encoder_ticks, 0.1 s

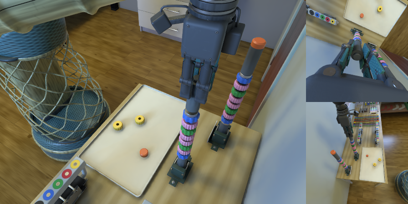R joints 105 31 89 65 99 101 -149, 924 -225 381, 0 0 -100, -7 100 0, 26. Torso joints 565. Camera 995 -513 663, -33 57 -75, 87 49 -2
3241,2406,3064,2793,3170,3203,352,26,565

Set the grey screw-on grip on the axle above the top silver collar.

3239,2409,3063,2797,3169,3200,353,16,565
